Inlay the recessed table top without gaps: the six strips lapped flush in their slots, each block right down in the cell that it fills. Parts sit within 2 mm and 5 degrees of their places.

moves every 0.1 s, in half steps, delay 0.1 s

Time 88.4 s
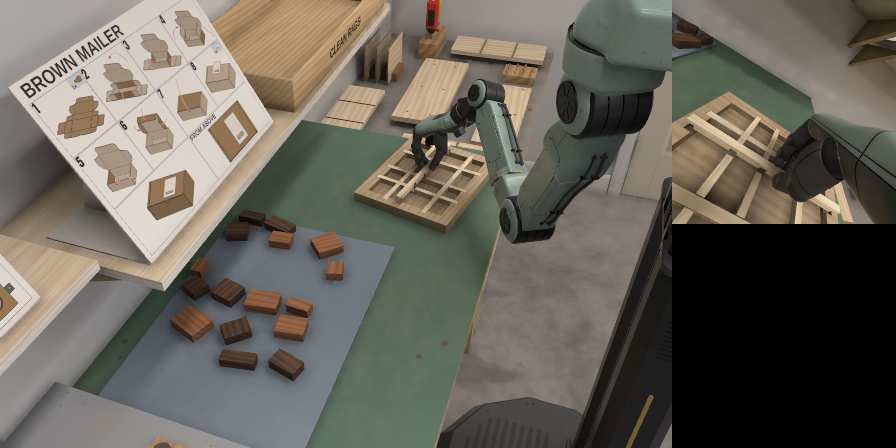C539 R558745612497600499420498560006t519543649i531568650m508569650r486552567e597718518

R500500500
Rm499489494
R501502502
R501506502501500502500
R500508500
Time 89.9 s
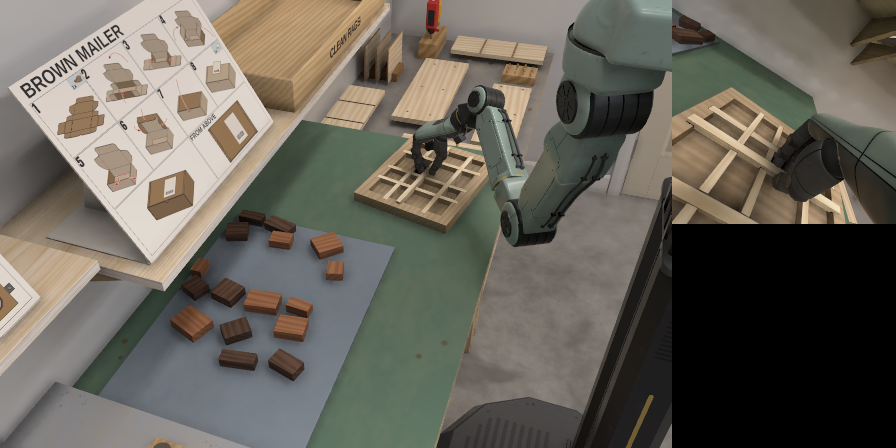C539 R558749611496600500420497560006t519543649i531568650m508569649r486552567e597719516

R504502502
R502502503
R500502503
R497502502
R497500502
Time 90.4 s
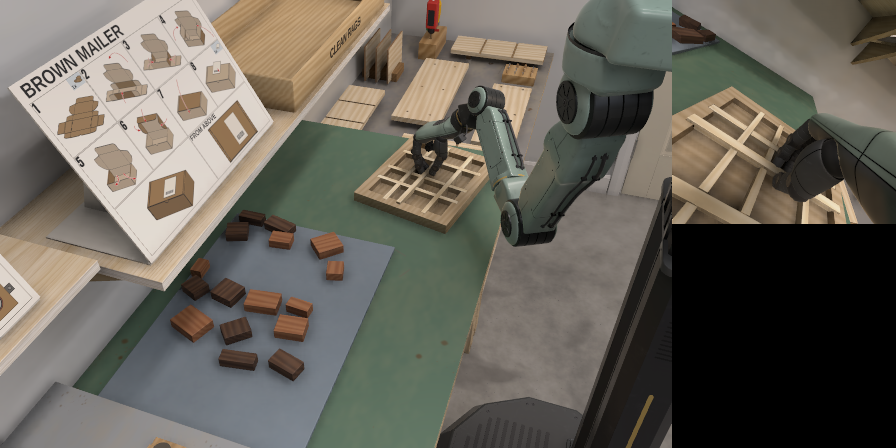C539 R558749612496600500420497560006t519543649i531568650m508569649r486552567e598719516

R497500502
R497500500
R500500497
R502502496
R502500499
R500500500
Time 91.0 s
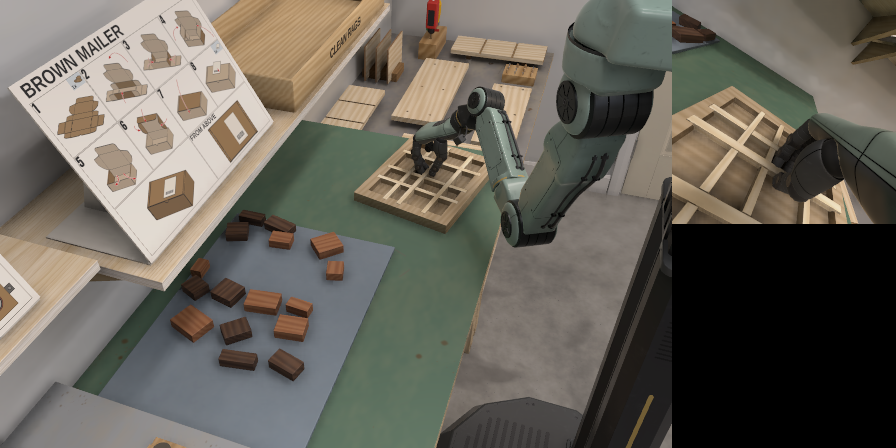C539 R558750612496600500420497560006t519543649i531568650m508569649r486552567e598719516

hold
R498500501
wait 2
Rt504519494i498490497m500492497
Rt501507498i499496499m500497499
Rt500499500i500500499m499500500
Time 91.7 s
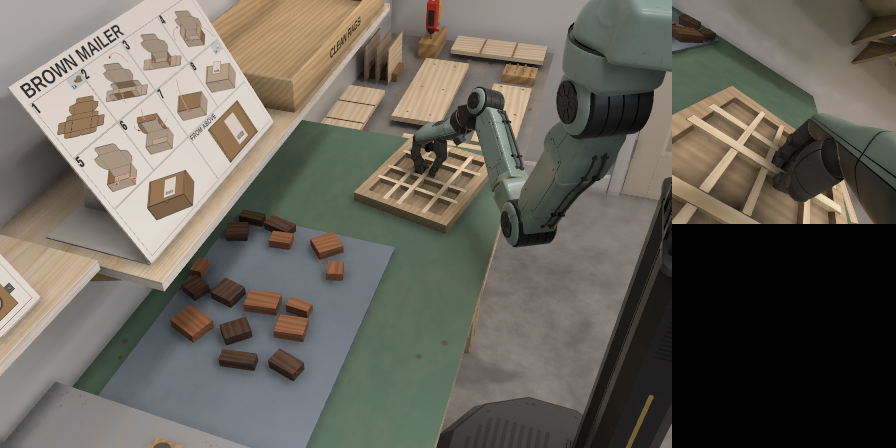C539 R558750612497600500420497560006t519543649i531568650m508569649r486552567e597719516

Ri500501500m500500499
Ri500501500m500501500
Rt500500499i500501500m500501500
Rt500498500i500502500m500503500
Rt500495500i500505500m500505500r500499503
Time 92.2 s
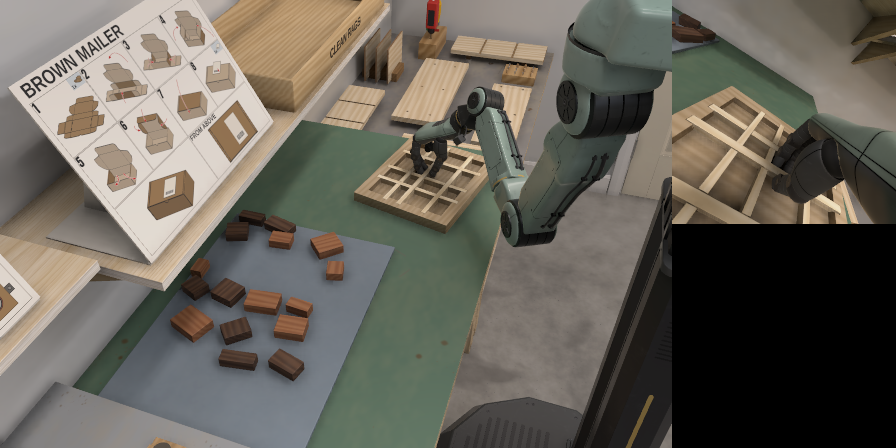C539 R558750612497600500420497560010t519541649i531570650m508571650r486552567e597719516

Rt501496500r501497507
Rt501499500m500502501r501497508
R502498499m501499501r500498508
R502490499m501499500
R500478500t500499500r500500503
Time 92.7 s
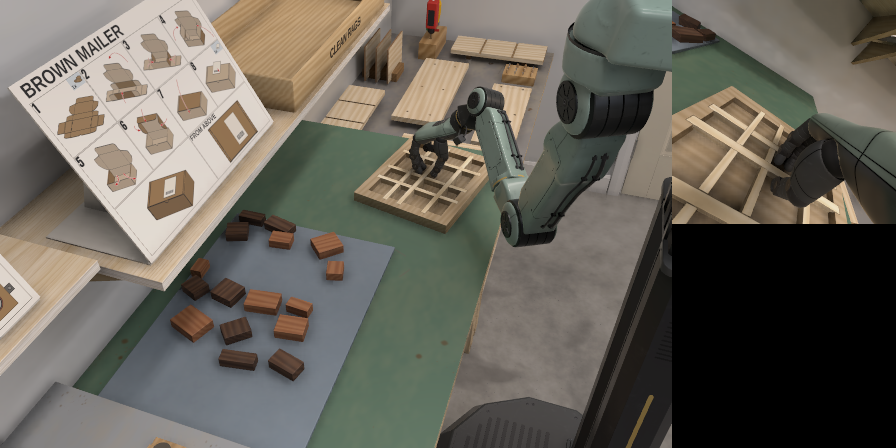C539 R558750612497600500420497560019t519537649i531575650m508576650r487549576e597719516

R494466495500502500500t500496500i500504500m500504500
R484462485500504500500t500492500i500508500m500508500r500500501
R468474466500506500500t500490500i500510500m500510500
R452488451499510498500t500489500i500510500m500510500
R440496437499514498500t500489500i500510500m500511500
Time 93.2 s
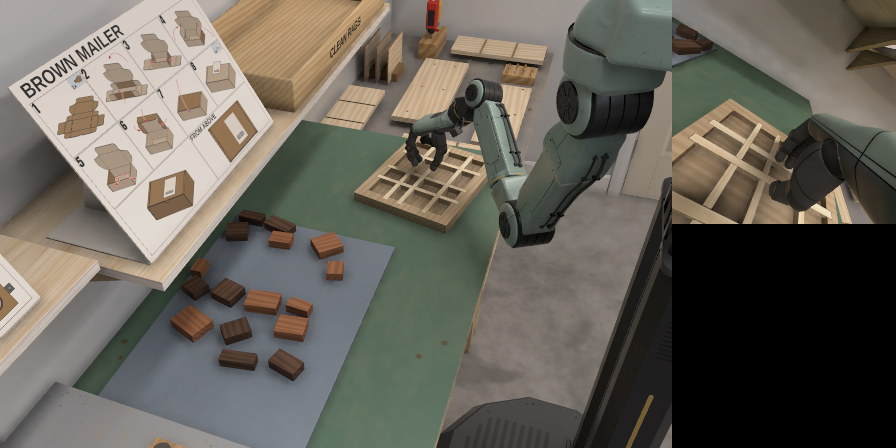C539 R554742608496600500422497562033t519530649i531583650m509583650r486548579e596719515

R432498430500516500500t500489500i500511500m500511500
R430500427500516500500t500491500i500510500m500509500
R429500426499514498500
R429500426499514498500
R429500426500516500500
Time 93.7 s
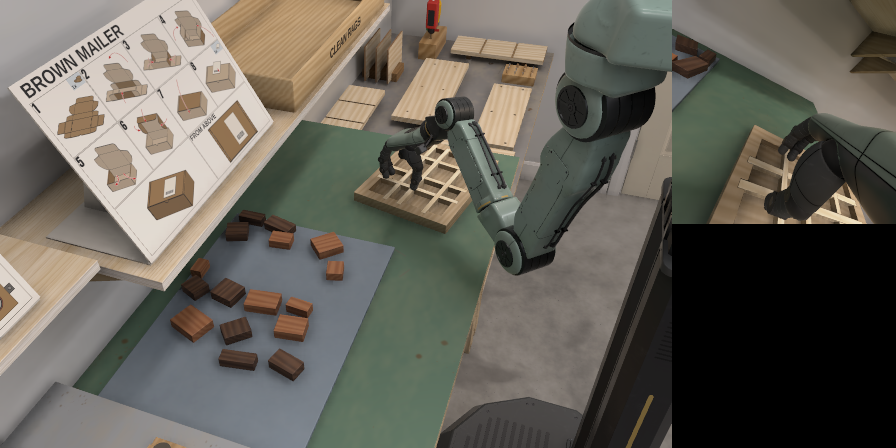C539 R536741589498600501432498573064t519515649i531598650m509598650r486548579e592723500

R429500426500516500500
R430500427498514501500
R428500428498514501500
R427500427499516498500
R429500426499516498500
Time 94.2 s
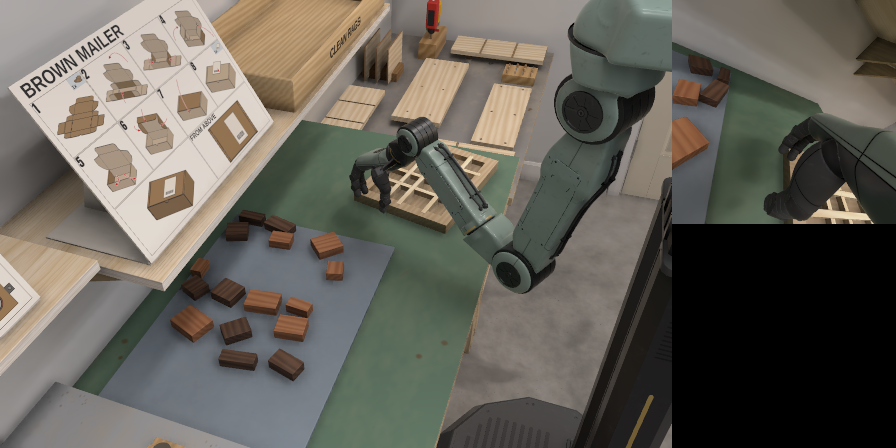C539 R516741569499600501443498582065t519514649i531599650m509598650r486548579e589725491

R430500427498514501500
R432500430498514501500
R439500436497514500500
R449502446497510500500
R457504457500508500500
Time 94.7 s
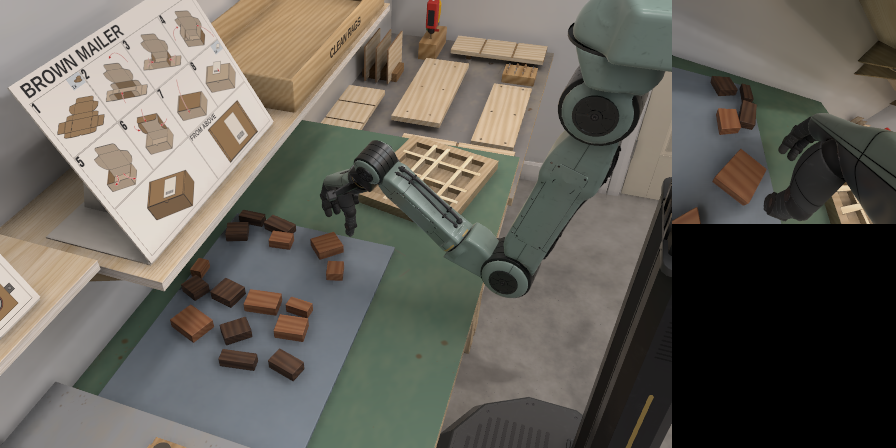C539 R497741549499600500457499590065t519514649i531599650m509598650r486548579e582724488

R471506469500506500500
R482510481
R491506491498502501500
hold
R500500500
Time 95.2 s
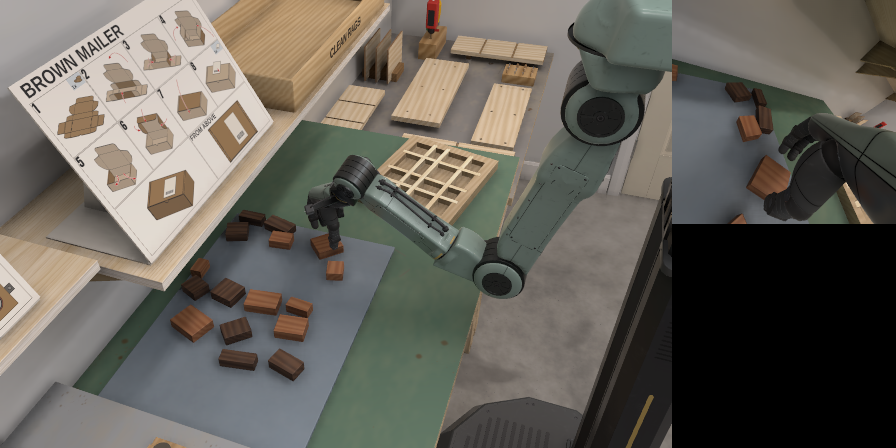C539 R490743542500600500461500592065t519514649i531599650m509598650r486548579e578723487

hold
R500502500
R500514500
R500528500499498498500
R500530500
R500524500
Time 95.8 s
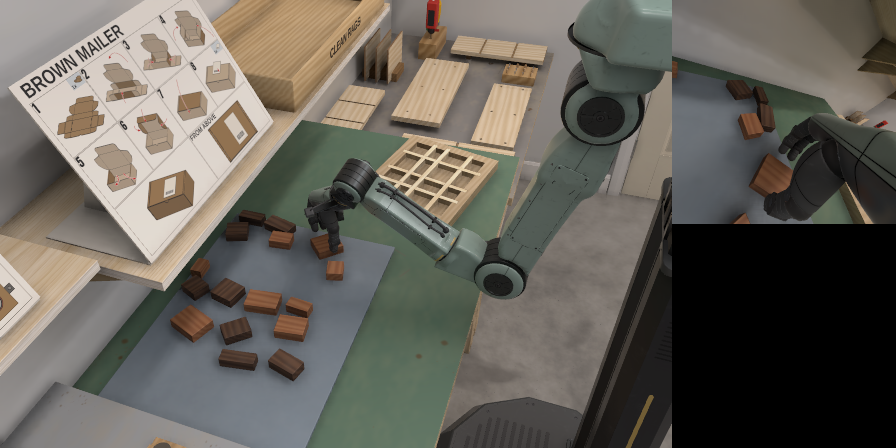C539 R490746542500600500461500592065t519514649i531599650m509598650r486548579e579723486

R502514499
hold
hold
Rt500503500i500499500m500498500
Rt500506500i500496500m500495500
Rt500506500m500495500
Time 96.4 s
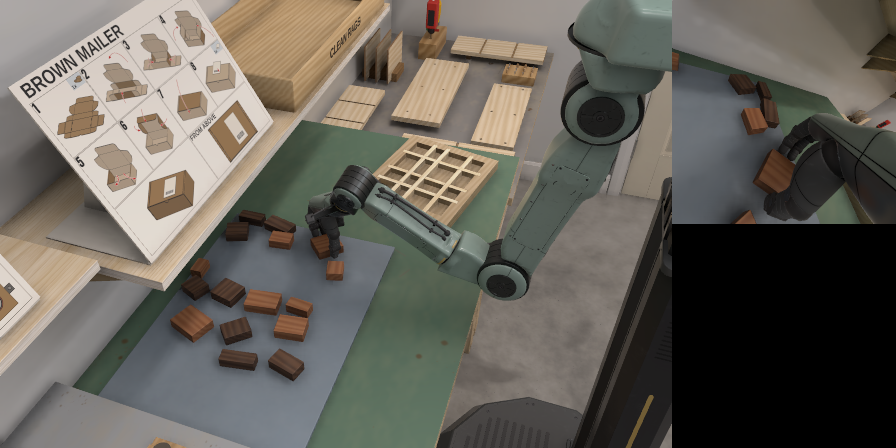C539 R490750542500600500461501592064t519515649i531599650m509598650r486548579e580724486

Rt500504500i500495500m500495500
Rt500499500i500494500m500495500
Ri500494500m499500500
Rt500504499i500498499m500498499
Rt501517498i499495499m500493498r500500498
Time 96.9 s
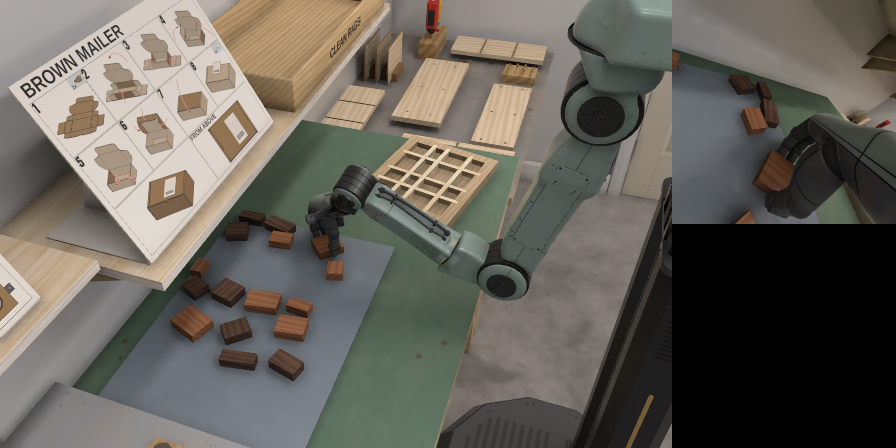C539 R490750542500600500461500592055t519517649i531591651m508592650r486548579e580724486

Rt502527495i499490498m500489497r500500496
Rt503529494i499487498m499486497
Rt502529493i499485497m499485496r500500497
Rt502528494r500500497
Rr500500497
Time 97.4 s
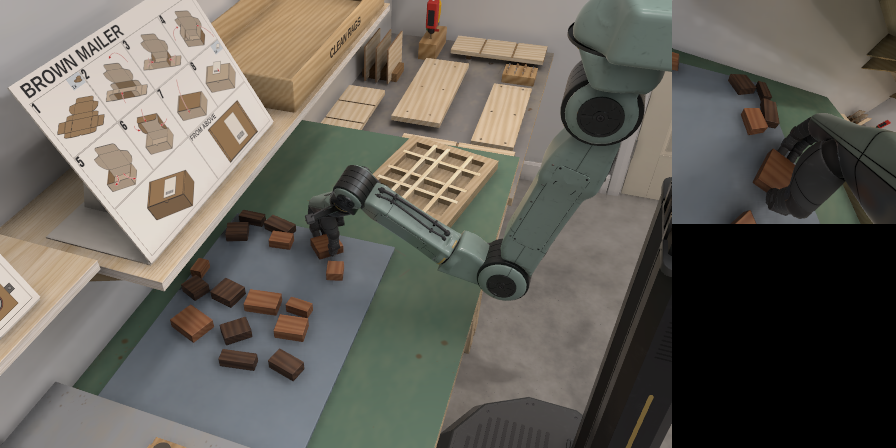C539 R490750542500600500461500592051t519521648i531592650m508591650r486549575e580724486

Rr500501497
Rr500501497
R500498500
R500490500r500501497
R500478500
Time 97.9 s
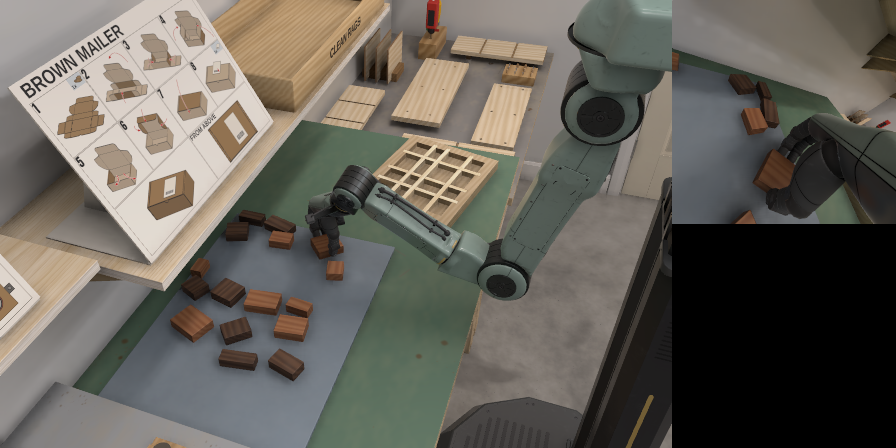C539 R490749542500600500461501592051t519521649i531591650m508591650r486550570e580724486

R504466502
R511460509500498500500r500502499
R531468522500492500500
R551484537500484500500
R568496547500480500500
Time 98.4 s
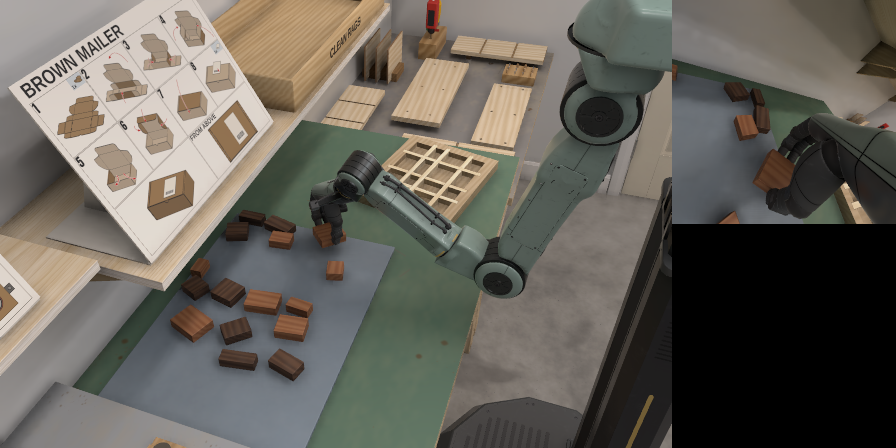C539 R493741544500600500458500591051t519521649i531591650m508591650r486552568e579724487

R577498553500478500500
R581500555500476500500
R580500556502476499500
R580500556502478499500
R583500556502478499500
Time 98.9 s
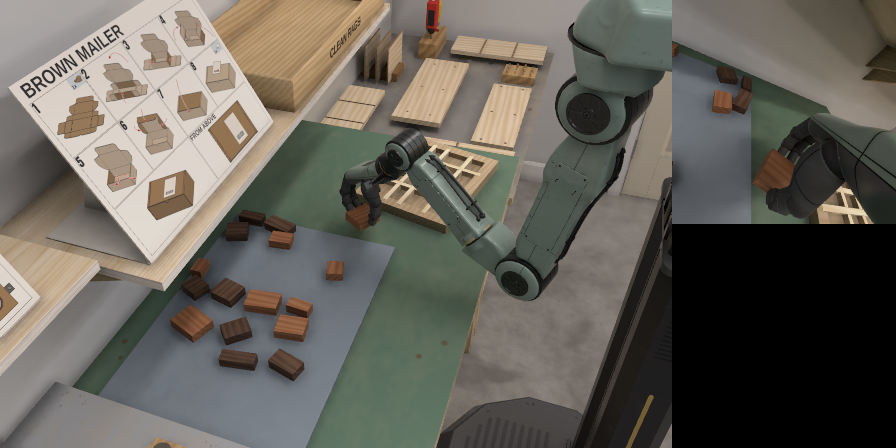C539 R514741558500600500439500579051t519521649i531591650m508591650r486552568e591726487

R583500556500478500500
R581500557499478498500
R576500554500478497500
R570500548502480499500
R558502539500484500500
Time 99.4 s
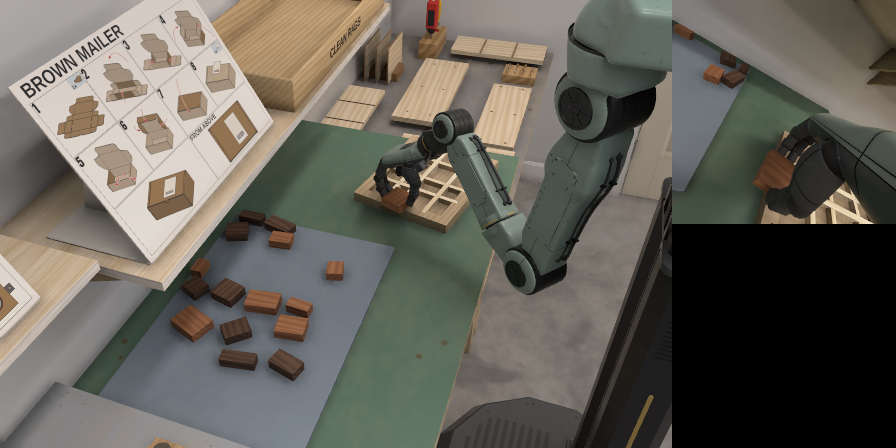C539 R536741574500600500423500564051t519521649i531591650m508591650r486552568e596726491

R548504532499486498500
R534506523500490497500
R521508515502494499500
R510506507
hold
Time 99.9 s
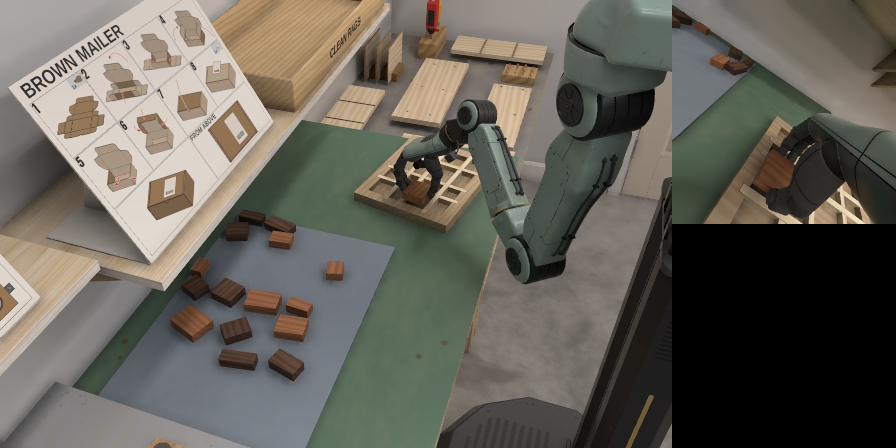C539 R548742581500600500416500555051t519521649i531591650m508591650r486552568e597725496

hold
hold
R497508500
R497516500497502500500
R498514501
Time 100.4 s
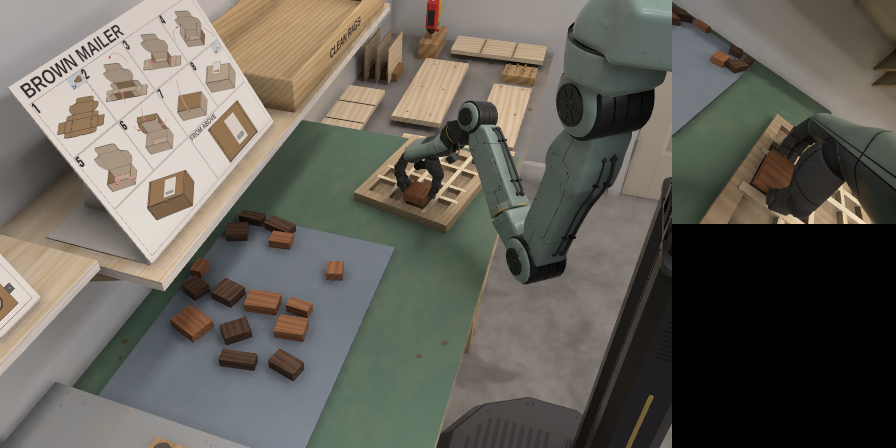C539 R548744582500600500416500555051t519521649i531591650m508591650r486552568e597725496

R500508503
R501504502
R503500498
R502500496
R499502496
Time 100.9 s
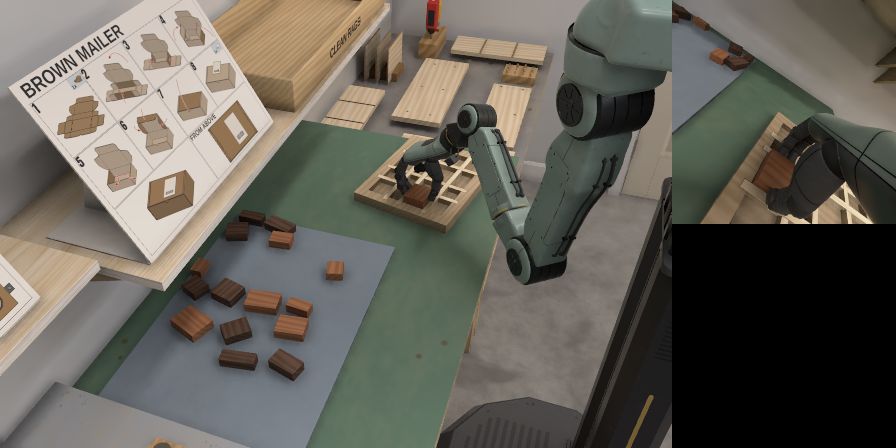C539 R548745582500600499417501555051t519521649i531591650m508591650r486552568e597725495

R496502498
R496500501
R498500501
R501502502
R500504500
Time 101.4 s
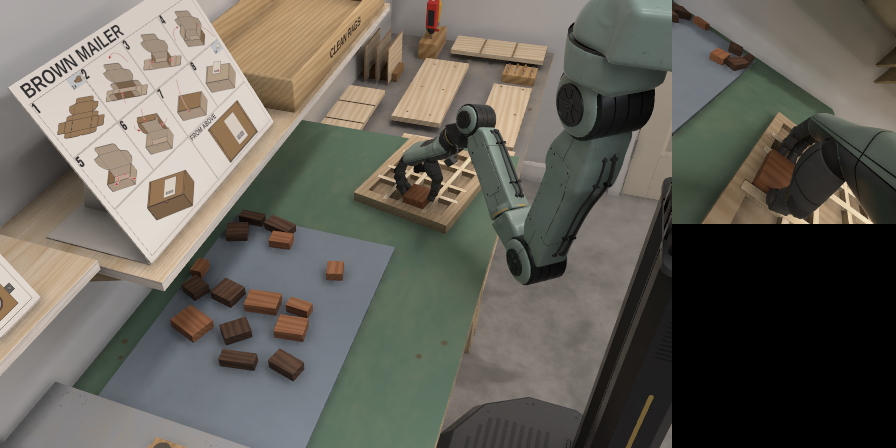C539 R548746582500600499417501555051t519521649i531591650m508591650r486552568e597725495

R502504499
R502504499
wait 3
Rt501515498i499493499m500492498
Rt500501500i500499500m500499500
Rt500499500i500501500m500501500
hold
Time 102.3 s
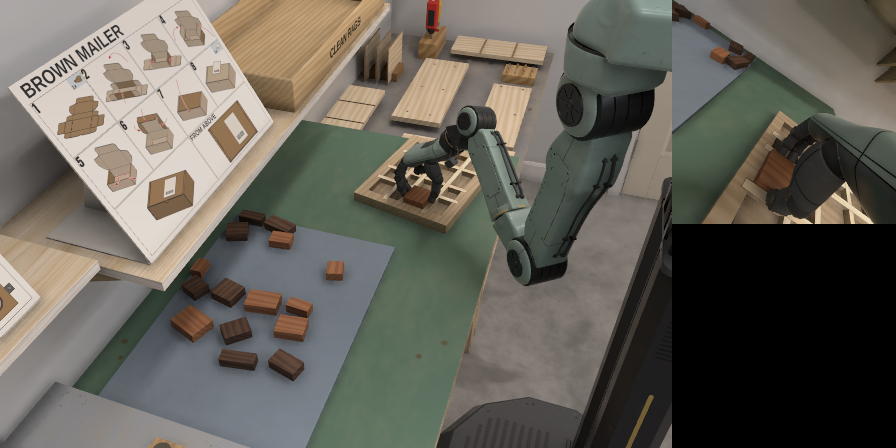C539 R548747582500600499417501555054t519519649i531592650m508592650r486552568e597725495

Rt500500499i500501500m500501500
Ri500501500m500501500
Rt500496500i500505500m500505500r500500501
Rt500495501r500498505
Rt500497501i500503500m500503500r500499506
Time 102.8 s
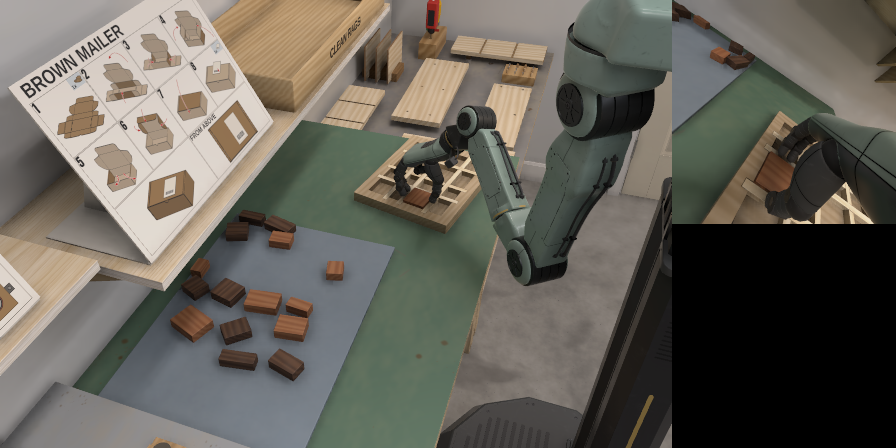C539 R548747582500600499417501555060t519516648i531596650m508596650r486552568e597725495

Rr500499506
R499494498t501506500i500496500m500496500r500498508
R499482498i500495500m500495500
R490476490501498502500t500505500i500495500m500495500
R477478475500494500500t500504500i500495500m500495500
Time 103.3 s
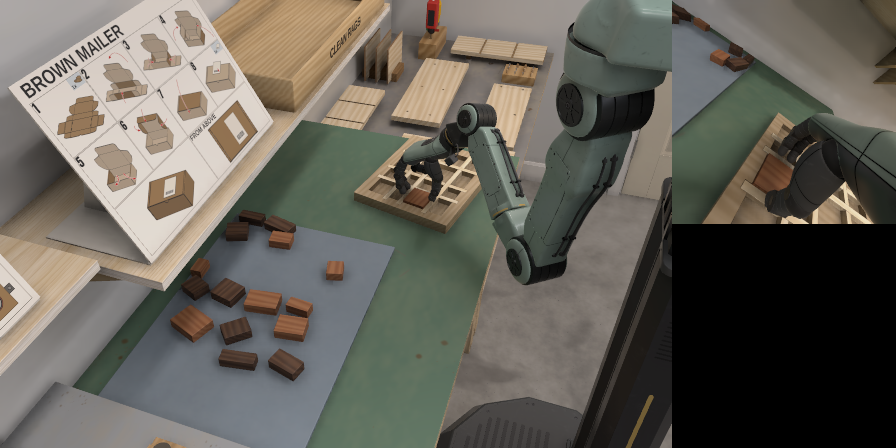C539 R548744581500600499417500555055t520519649i531593650m508593650r486549580e597725495

R464484457500490500500t500504500i500496500m500496500
R452492444500488500500t500502500i500499500m500499500
R444498432500486500500t500509498i500496499m500496499r500500498
R436500425500484500500t500501500i500499500m500499500r500499500
R433502420498482501500t500499500
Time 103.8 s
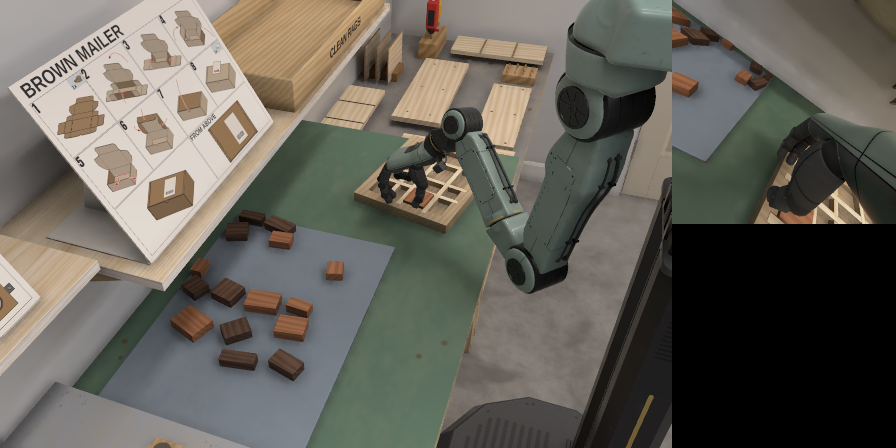C539 R535741567501600500411500546042t520527648i531588649m508588649r486549579e596726491

R431500422498482501500r500500501
R431500422498482501500m500501500
R430500420498482501500
R431500419498482501500
R431498419500482503500
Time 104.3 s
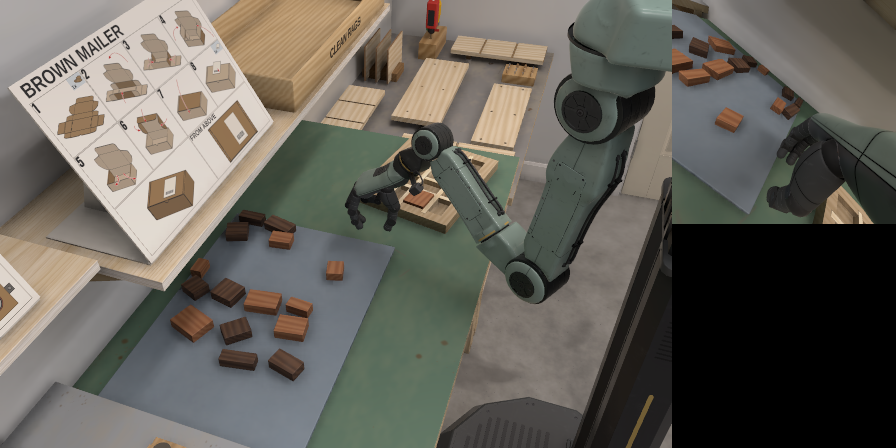C539 R516741545501600500405501530046t519524649i531588650m508589650r486548580e595726485

R431500422500482503500
R434500426498482501500
R443500435498484501500
R451502446498488501500
R463506460497492502500
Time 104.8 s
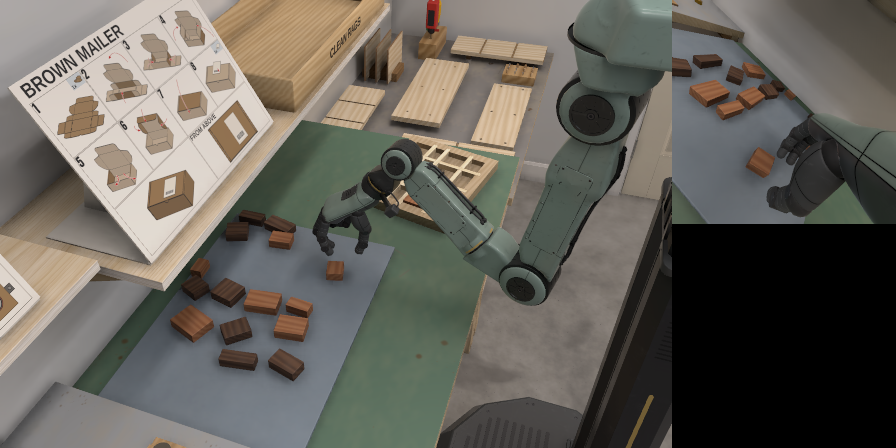C539 R499742525501600501401501514046t519524649i531588650m508589650r486548580e592726484

R477508475498494504500
R488508487500496503500
hold
hold
hold
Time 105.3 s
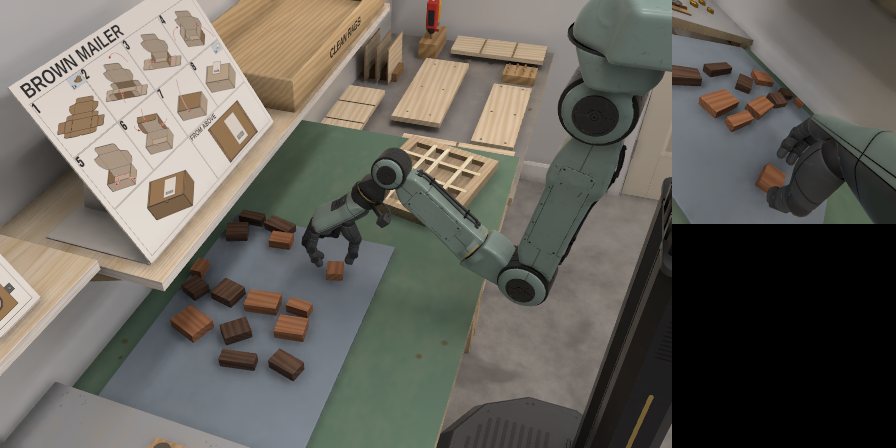C539 R494743520500600500401500511046t519524649i531588650m508589650r486548580e590726484

R501514502
R501530502
R501530502
R500522500
R500512500
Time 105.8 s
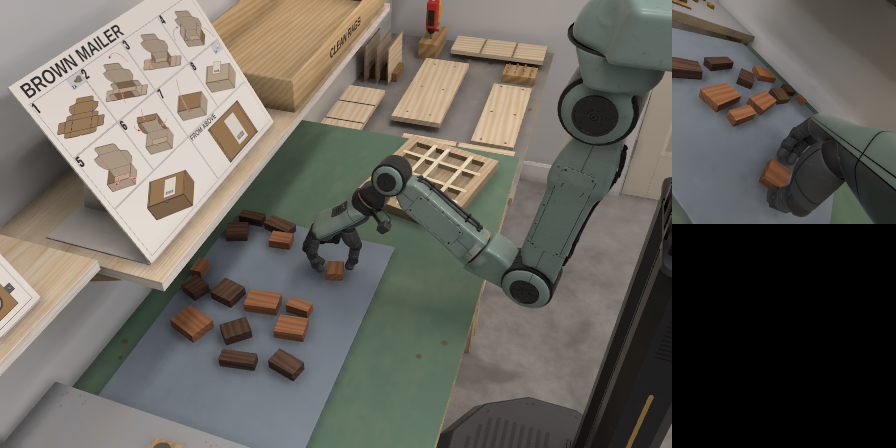C539 R494748520500600500401500511046t519524649i531588650m508589650r486548580e592726483

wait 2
Rt500502500i500498500m500498500
Rt500505500i500495500m500495500
Rt500505500i500495500
Rt500504500i500495500m500495500
Rt500504500i500495500m500495500
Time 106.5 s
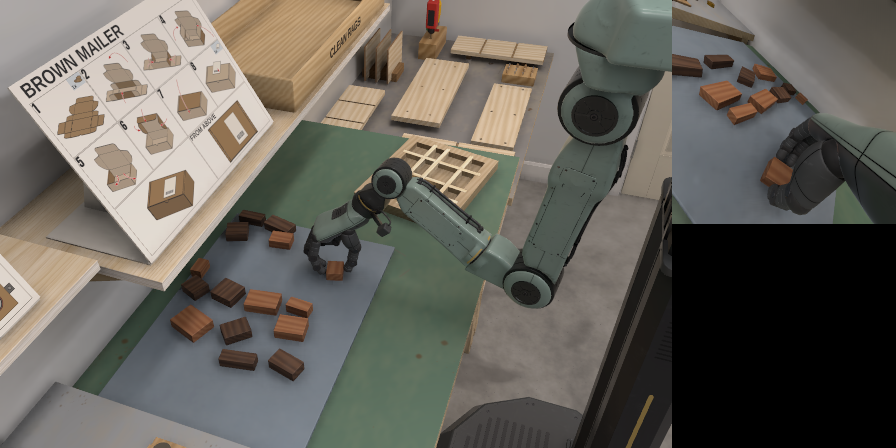C539 R494749520500600500401500511037t520528649i531584650m508585650r486548580e593726482

Rt500499500i500498500m500495500
Rt500505499i500498499m500498499r500500499
Rt501517496i499493498m500495497r500500497
Rt502527493i498489497m500491496r500500496
Rt503528492i498487497m499488496r500500496
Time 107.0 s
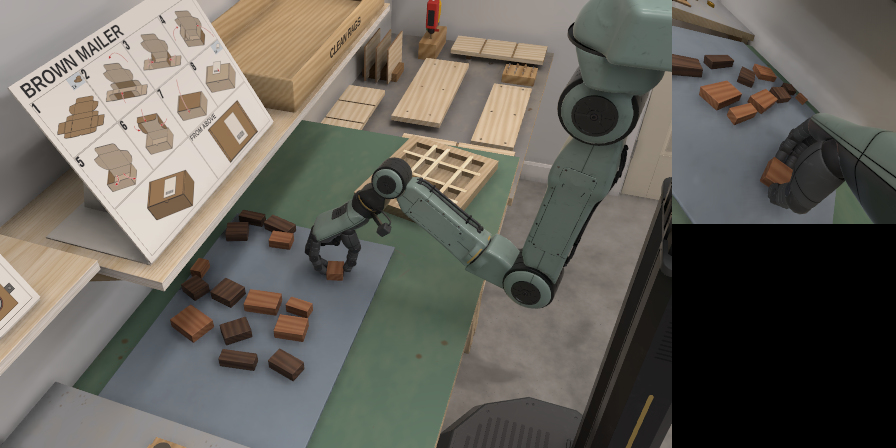C539 R494749520500600500401500511033t519529648i531581650m508582649r486548579e593726482

Ri498486497m499487496r500500497
Ri499485496r500500497
Rr500501497
Rr500501497
Ri498486496r500501497
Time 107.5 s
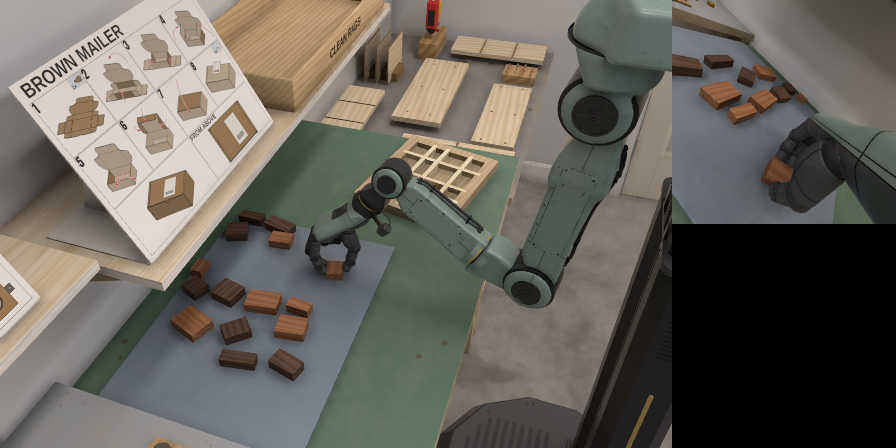C539 R494749520500600500401500511031t519531648i531581650m508581649r486549573e593726482

R500498500
R500488500r500501497
R500474500
R506464505500502500500
R515460514500504500500r500501499
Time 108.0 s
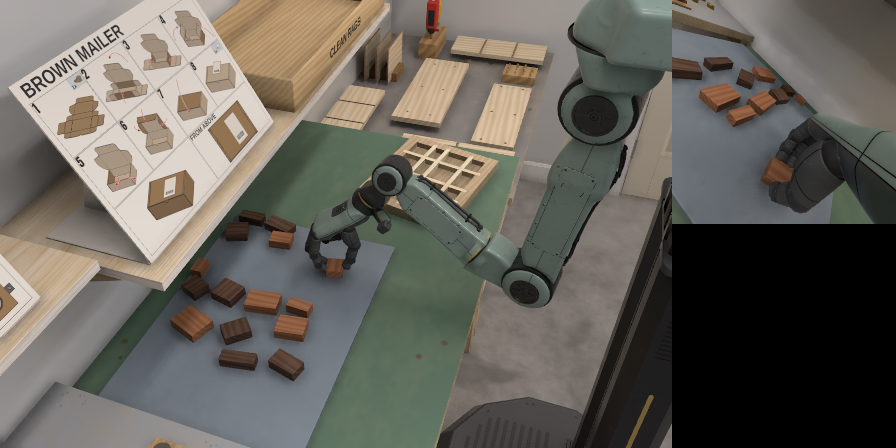C539 R494746520500600500401500511031t519531648i531581650m508581649r486550568e592726483

R535470531500508500500
R554486547500510500500
R569496561499512498500
R575500569499514498500
R578500570500514500500
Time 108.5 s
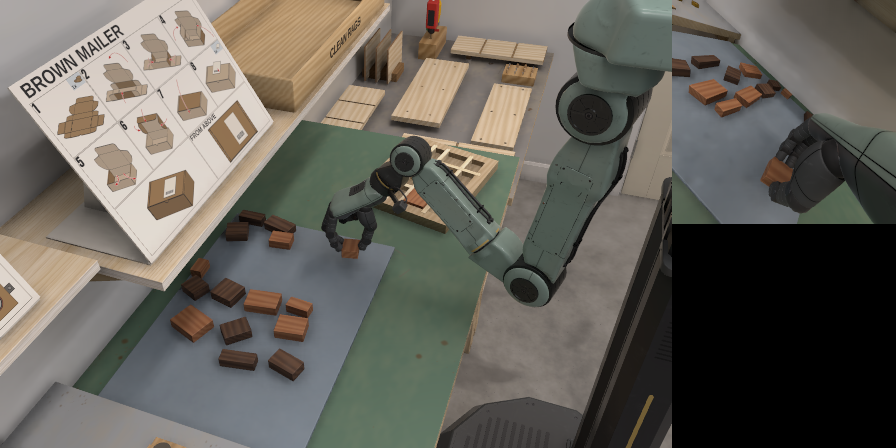C539 R506740530499600499402500518031t519531648i531581650m508581649r486551567e594726483

R579502571502514499500
R579502571500516497500
R579500571500516497500
R579500571502516499500
R579500571502514499500
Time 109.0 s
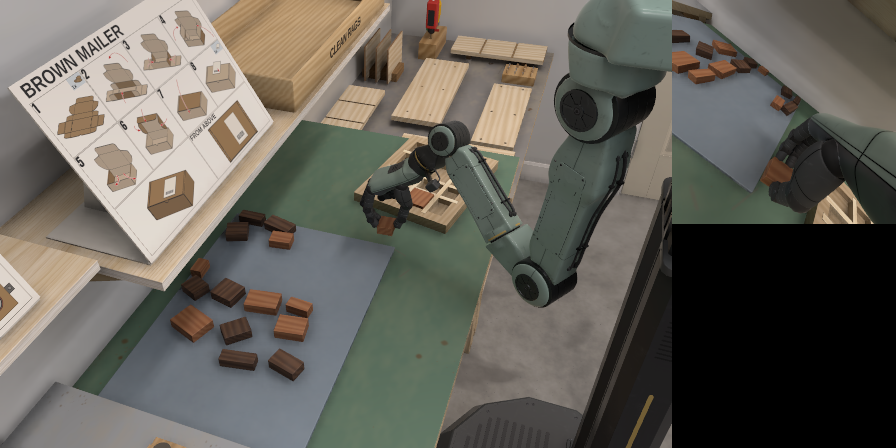C539 R528740550499600499405499532031t519531648i531581650m508581649r486551567e599726483

R579500571500514497500
R579500571500516497500
R579502571500516497500
R577500573500514497500
R575500569500514497500
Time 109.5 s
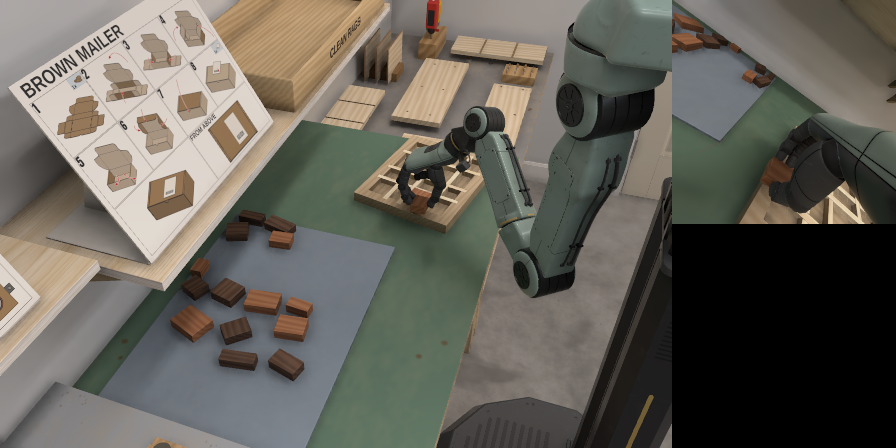C539 R549740569498600499411499545031t519531648i531581650m508581649r486551567e599726488

R568500564502514499500
R559502554502512499500
R549504544500510497500
R531508529500506497500
R518508519502504499500
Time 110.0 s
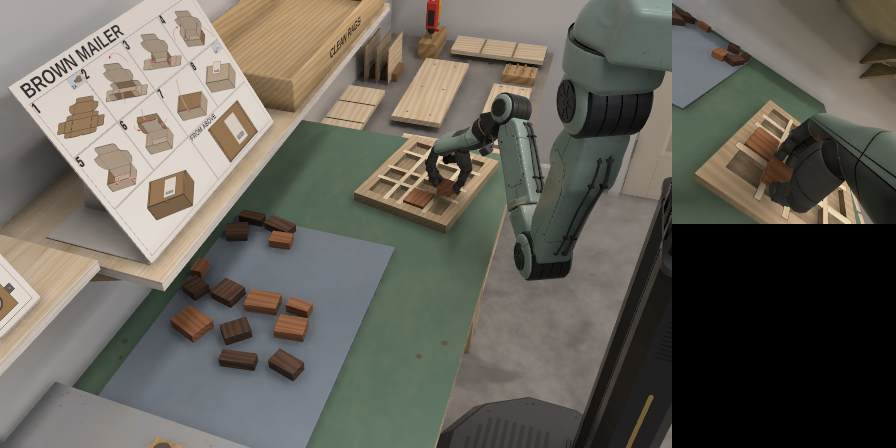C539 R567741585499600499417500555031t519531648i531581650m508581649r486551567e601725497

R509506509
hold
hold
hold
R500510500502500499500
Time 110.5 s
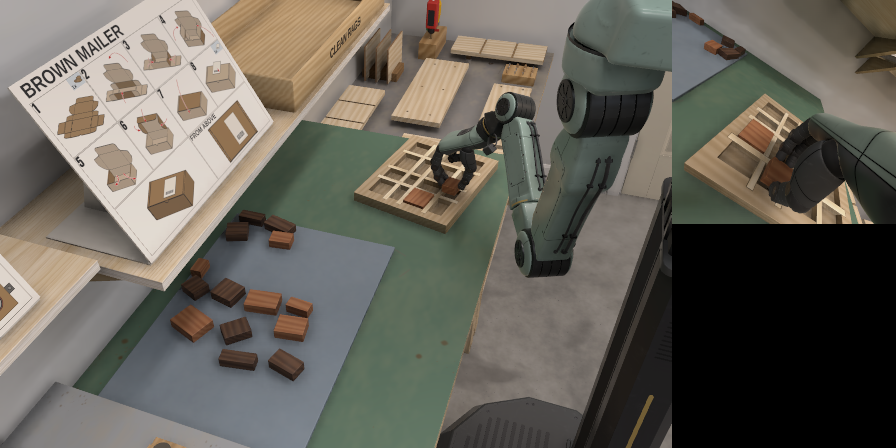C539 R570742587499600499418500557031t519531648i531581650m508581649r486551567e602724498

R500518497
R499514496
R499506498
R497504500
hold
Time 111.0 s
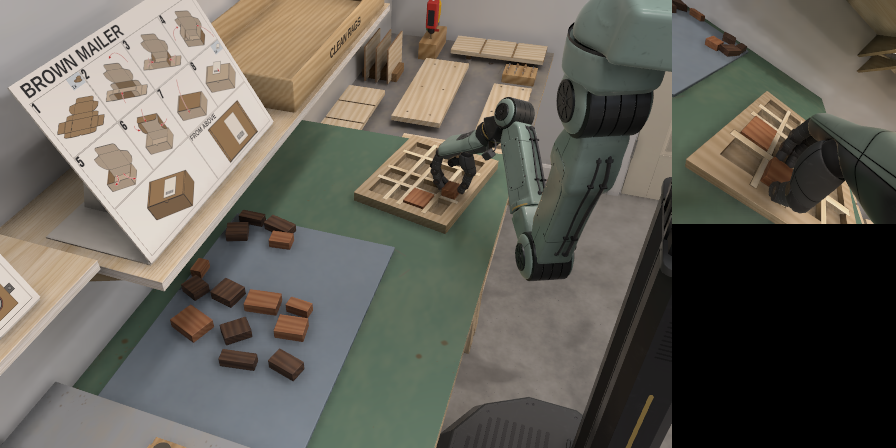C539 R570745587499600500418500557031t519531648i531581650m508581649r486551567e602725496

R500502503
R501502504
R503500500
hold
R502500499
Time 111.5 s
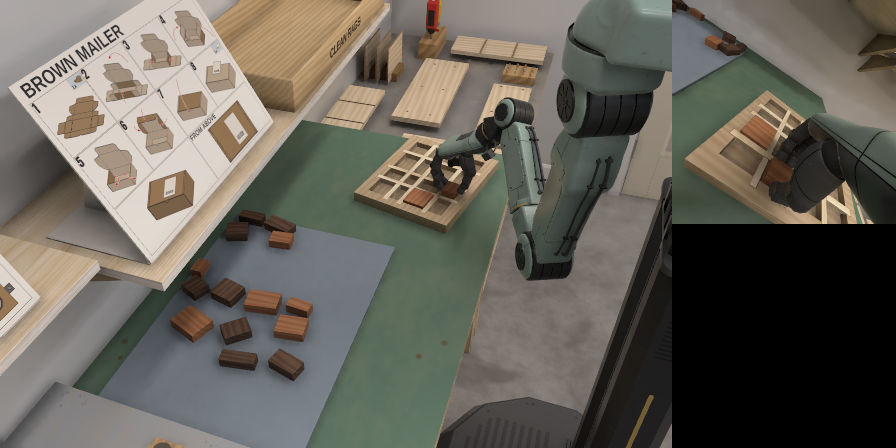C539 R570745587499600500418500557031t519531648i531581650m508581650r486551567e602725497

R500502497
R499504498
R500506500
hold
hold
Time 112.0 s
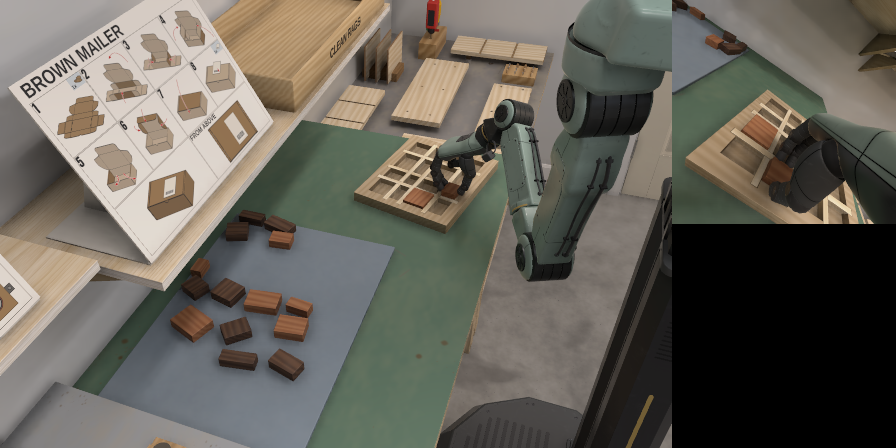C539 R570746587499600500418500557031t519531648i531581650m508581650r486551567e602725496

R500500500
hold
Rt502521495i499489498m500491497
Rt501507499i500496499m500497499
Rt500499500i500501500m499500500
Rm500501500
Ri500501500
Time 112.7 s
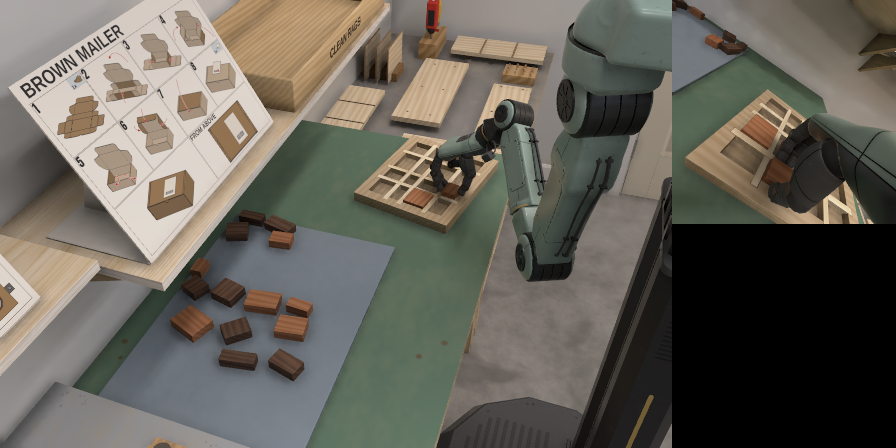C539 R570746587499600500418500557034t519529649i531582650m508582650r486551567e602725496

Rt500500499i500501500m500501500
Rt500498500i500503500m500503500
Rt500496500i500504500m500504500
Rr500499502
Rt500498500m500501500r500498506
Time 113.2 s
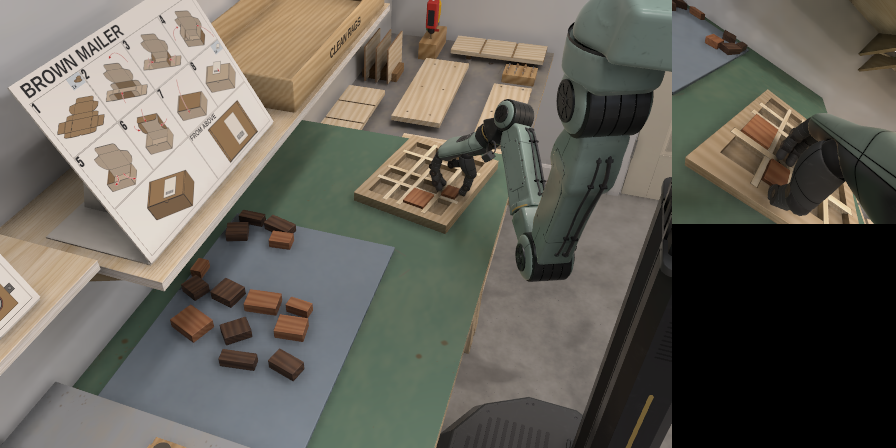C539 R570746587499600500418500557041t519526649i531586650m508587650r486551567e602725496

R500498500m500501500r500499506
R497488500t500496500i500504500m500504500r500499507
R493478497500498500500t500493500i500508500m500507500r500499506
R477478492t500492500i500508500m500508500r500499505
R458482483500496500500
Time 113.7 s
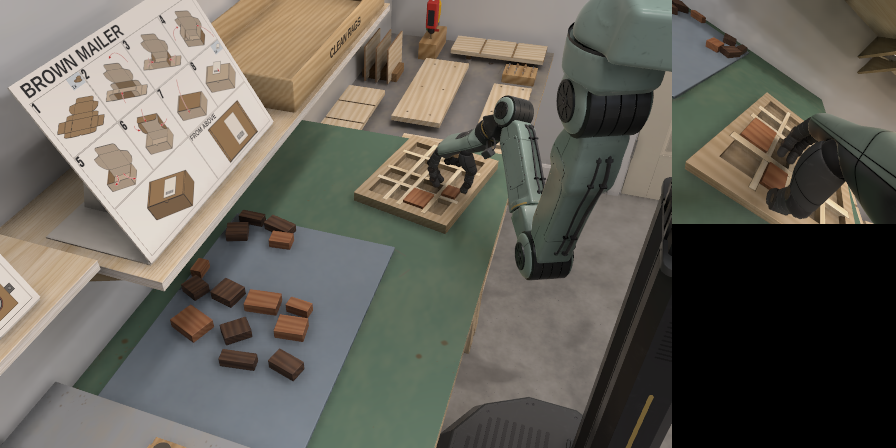C539 R569743587499600500417500556054t519520648i531593650m508593650r486549578e602725497

R441490476500494500500
R427496474500494500500
R416498469500492500500
R408500465500490500500
R404500463500490500500
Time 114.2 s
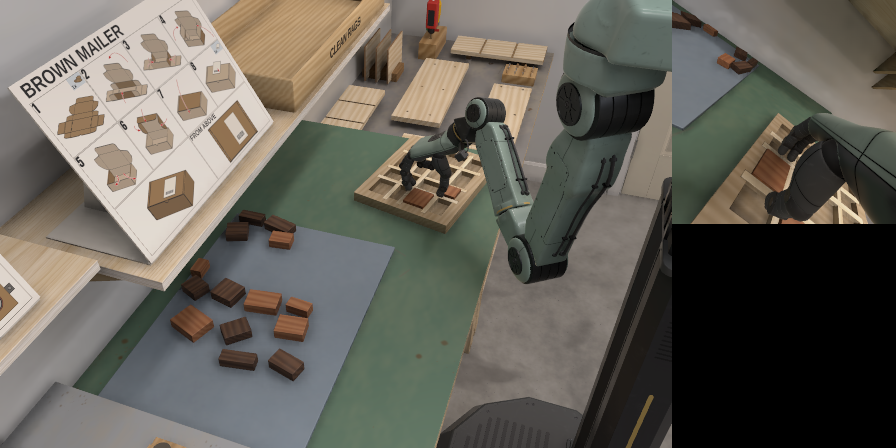C539 R549741580500600500414500551061t519516648i531596650m508596650r486549579e598725496

R403500464501492502500
R403500464500492503500
R403500464500490503500
R403500464501490502500
R403500461500492503500
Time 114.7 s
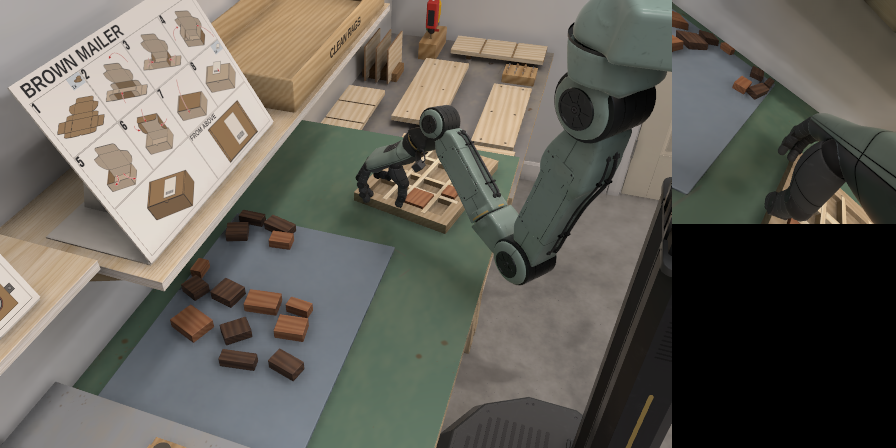C539 R522741570501600500410501543061t519516648i531596650m508597650r486549579e592724496

R403498464500492503500
R403500464500490500500
R403500464500490500500
R403500464500492503500
R403498464500490503500
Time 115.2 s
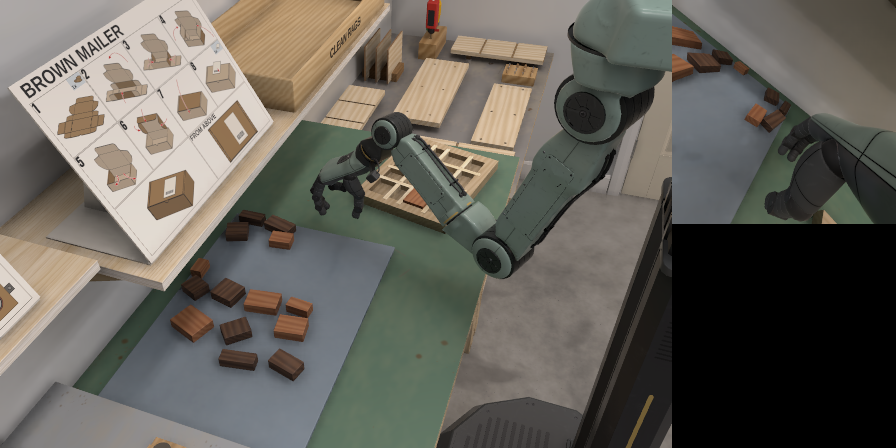C539 R495741560501600500406501535061t519516648i531596650m508597650r486549579e581722499

R404498466501490502500
R407500466500492503500
R415500468500492503500
R430502474501494502500
R444504481501496502500
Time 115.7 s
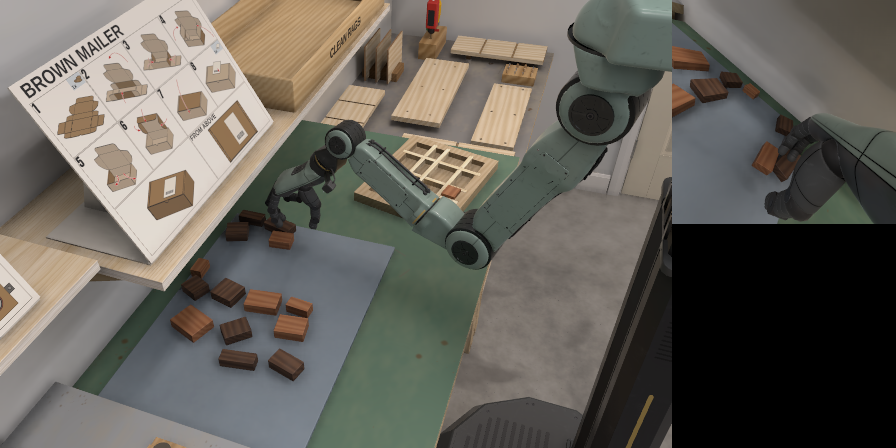C539 R470741550501600500404501528061t519516648i531596650m508597650r486549579e567717502

R462506488500496503500
R477508492
R490506497
R497502500
hold
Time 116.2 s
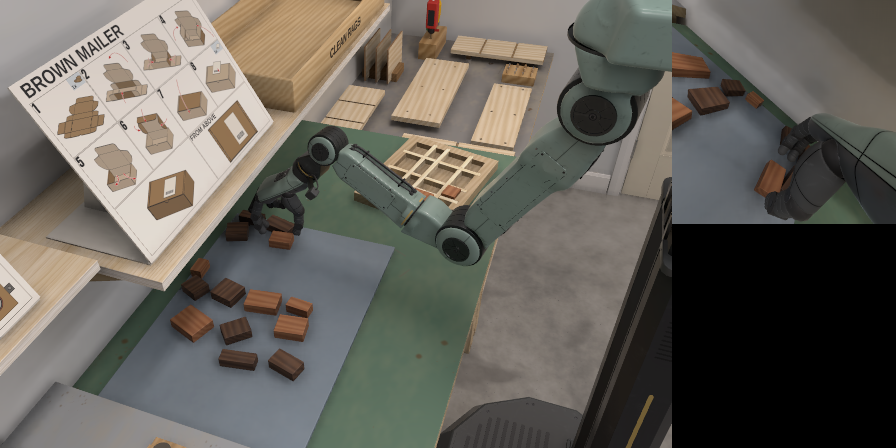C539 R462743548500600500403500526061t519516648i531596650m508597650r486549579e562715502

hold
R500516503
R500530503
R500530503
R500520500500498500500
R500512500
